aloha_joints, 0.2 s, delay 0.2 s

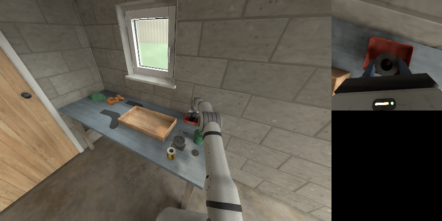R joints -1 67 45 0 48 0, 882 20 67, 36 1 -93, 2 -100 0, 57. Torso joints 459. Base. Camera 11 162 727, 81 11 -58, 14 -99 0
[-0.025, 1.162, 0.778, 0.000, 0.831, 0.004, 0.52, 0.459, 0.000, 0.000, 0.000]

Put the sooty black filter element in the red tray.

[-0.025, 1.175, 0.782, 0.000, 0.811, 0.004, 0.43, 0.459, 0.000, 0.000, 0.000]
